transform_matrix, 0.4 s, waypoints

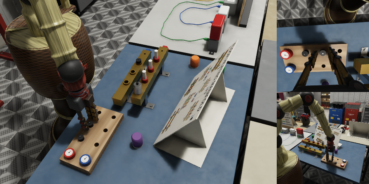R 456 -246 55, 0 0 -100, -16 99 0, 41. Base. Camera 1002 -612 859, -42 54 -73, 84 54 -8
matrix: -0.988 -0.157 -0.005 0.456 -0.157 0.988 0.000 -0.246 0.005 0.001 -1.000 0.055; gripper: 0.041
base: 0.000 0.000 0.000

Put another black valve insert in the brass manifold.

matrix: -0.988 -0.157 -0.002 0.456 -0.157 0.988 0.000 -0.246 0.002 0.000 -1.000 0.052
